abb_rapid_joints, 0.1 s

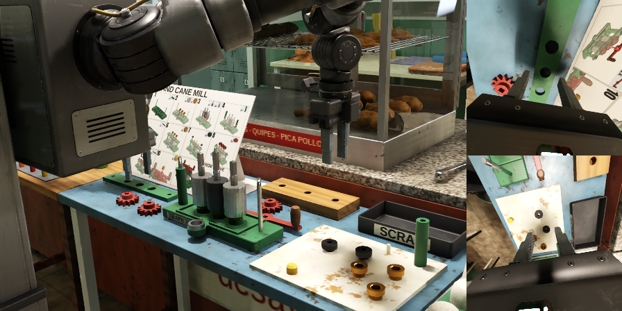R joints 116 41 -126 113 -66 11 69, 484 -319 213, 0 0 -100, 100 -2 0, 42. L joints 88 44 -118 104 -62 -8 58, 473 330 48, 0 0 -100, 100 0 0, 57. Torso joints 804. Base. Camera -442 -908 557, 69 65 -30, 67 -74 -5
T_ROB_R: MoveAbsJ [116.2,41.4,-126.3,113.3,-65.8,11.0,69.4], vmax, fine, tool0;
T_ROB_R: g_MoveTo 41.8;
T_ROB_L: MoveAbsJ [88.0,43.8,-117.6,103.9,-62.1,-8.0,58.3], vmax, fine, tool0;
T_ROB_L: g_MoveTo 56.9;
Set_torso [803.7];
Set_base [0.0,0.0,0.0];

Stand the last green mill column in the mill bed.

T_ROB_R: MoveAbsJ [113.8,47.3,-126.8,107.8,-67.7,9.5,58.6], vmax, fine, tool0;
T_ROB_L: MoveAbsJ [88.2,43.7,-117.6,104.0,-62.2,-7.9,58.4], vmax, fine, tool0;
Set_torso [802.7];
Set_base [0.2,0.0,0.0];
